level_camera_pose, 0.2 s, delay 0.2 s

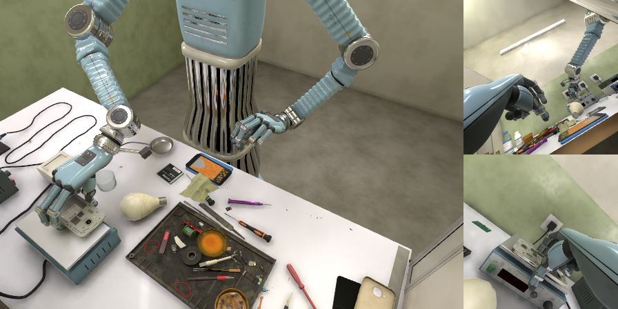R -359 593 370, -16 95 -26, -51 -31 -80, 74, tips 16 40 128, 25 131 128, 6 131 128, -10 64 58, -22 63 51. L 37 592 611, -62 57 -54, 37 82 44, 23, tips 16 -69 128, 25 -109 127, 6 -108 127, -9 -63 72, -21 -61 62. Camera 679, 1 72 69, 100 -2 0
R410648343484595474449469420074t500500500i500500500m500500500r500500500l500500500 L509648403438557446537582544023t500500500i500500500m500500500r500500500l500500500

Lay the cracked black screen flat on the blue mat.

R410650343484595474449469420059t500506501i499494500m500494499l501499500 Lt500499500l501500500
